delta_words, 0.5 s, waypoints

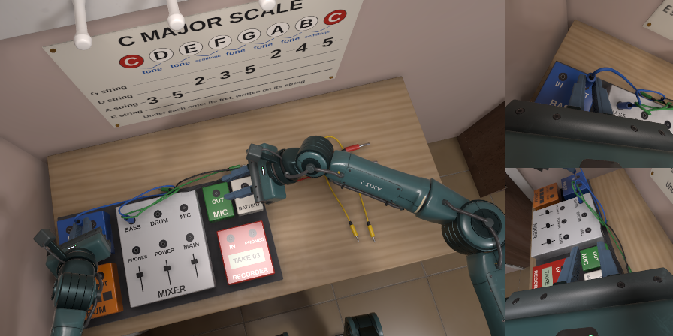R -59 874 206, -79 60 -13, -16 1 99, 28. L -378 912 129, -29 70 65, 91 -1 42, 13. Base. Camera 1039, -1 96 27, 100 1 0

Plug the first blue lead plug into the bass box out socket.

R right 0 L left 1 down 6 away 3 close 12
